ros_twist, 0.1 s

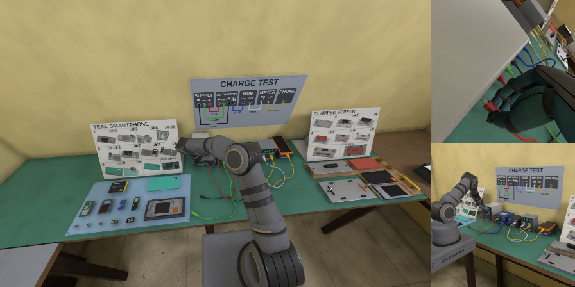R 506 140 51, -1 0 -100, 8 -100 0, 6, tips 13 30 105, 20 49 105, 5 48 105. Base. Head -6 44. Camera 22 151 690, 71 -7 -70, -10 -99 0

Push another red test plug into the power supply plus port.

twist: {linear: {x: 0.041, y: 0.001, z: -0.001}, angular: {x: 0.00, y: 0.00, z: 0.00}}
gripper: {position: 0.000}
thumb: {thumb_x: 0.000, thumb_y: 0.000, thumb_z: 0.000}
index: {index_x: 0.000, index_y: 0.000, index_z: 0.000}
middle: {middle_x: 0.000, middle_y: 0.000, middle_z: 0.000}
cmd_vel: {linear: {x: 0.000, y: 0.000}, angular: {z: 0.00}}
head: {pan: 0.00, tilt: 0.00}
